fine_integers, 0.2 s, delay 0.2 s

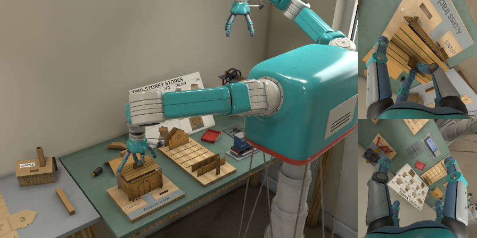R 445 -149 539, 0 0 -100, 0 100 0, 126, tips 0 -73 123, 72 0 123, 0 72 123, -72 0 123. L 410 458 143, 12 -1 -99, -99 10 -13, 0, tips 0 5 122, 76 0 122, 0 -6 123, -83 0 119. Base. Camera -551 1061 931, 67 -57 -47, -66 -75 -2
44541,-14950,53869,-4,-31376,17,12610,0,-7258,12321,7238,0,12328,0,7240,12327,-7240,0,12327,40972,45805,14263,-20539,22613,-1446,0,0,515,12235,7565,0,12195,0,-645,12295,-8265,0,11905,0,0,0

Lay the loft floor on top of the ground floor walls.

44559,-14951,53863,-3,-31377,16,12610,0,-7253,12323,7235,0,12329,0,7235,12329,-7235,0,12329,40928,45790,13517,-20402,22466,-1655,34,0,-246,11706,7559,0,12201,0,554,11603,-8489,0,11773,-13,0,0
